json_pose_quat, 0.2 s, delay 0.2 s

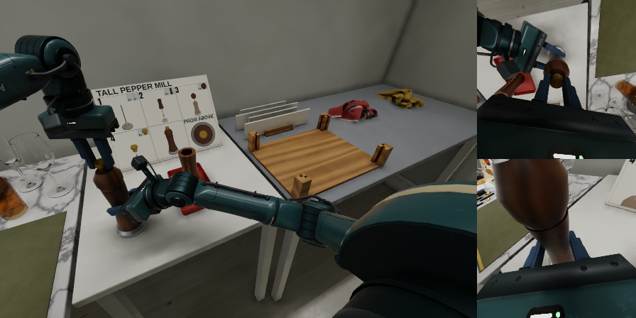R 571 4 96, 65 62 -44, 69 -72 0, 45. L 569 3 230, 0 1 -100, 49 87 1, 24. Base. Camera 102 -48 511, 67 -44 -60, -55 -83 0
{"right": {"position": [0.571, 0.004, 0.096], "rotation": [0.198, -0.787, -0.316, -0.492], "gripper": 0.045}, "left": {"position": [0.569, 0.003, 0.230], "rotation": [0.001, -0.255, -0.967, -0.004], "gripper": 0.024}, "base": [0.000, 0.000, 0.000]}

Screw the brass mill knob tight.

{"right": {"position": [0.571, 0.005, 0.096], "gripper": 0.036}, "left": {"position": [0.568, 0.004, 0.229], "rotation": [0.003, -0.659, -0.752, -0.001], "gripper": 0.000}}
